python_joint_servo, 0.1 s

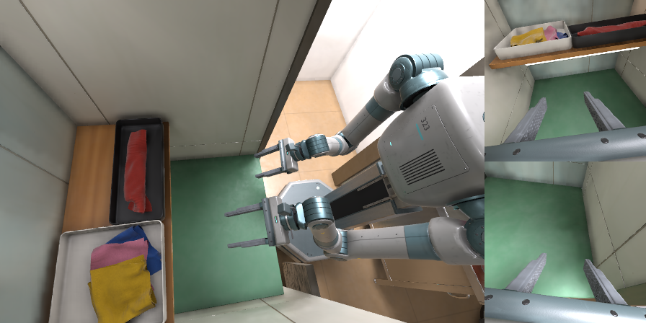R joints -4 0 -23 136 -20 -91 20, 499 -144 949, 69 -6 -72, -9 -100 0, 80. L joints 22 -3 -19 128 -13 -95 13, 657 119 1114, 84 -1 -54, -1 -100 0, 80. Torso joints 848. Base. Camera 723 210 1850, -16 -38 -91, -98 14 12
right.servo_j([-0.078, 0.007, -0.404, 2.382, -0.355, -1.593, 0.342])
right.gripper.move(0.080)
left.servo_j([0.387, -0.058, -0.334, 2.240, -0.229, -1.660, 0.224])
left.gripper.move(0.080)
torso.move(0.848)
base.move(0.000, 0.000, 0.000)

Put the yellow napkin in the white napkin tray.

finish()
